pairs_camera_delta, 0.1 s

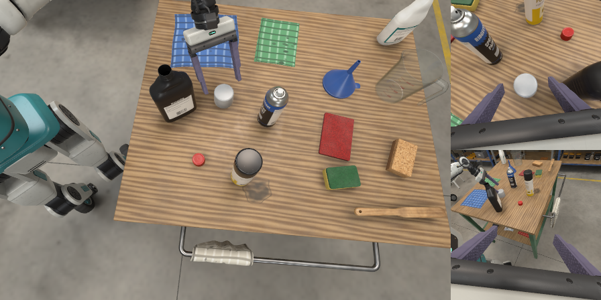R -500 151 301, 67 -10 74, 19 98 -3, 128. L -12 -206 702, 20 69 70, -90 40 -14, 100. Camera 1566, 3 -28 -96

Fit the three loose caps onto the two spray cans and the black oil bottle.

R: position x=+0 y=+0 z=+0 | L: position x=+2 y=+5 z=+9 rotation rx=+0.1 ry=-0.1 rz=+0.0
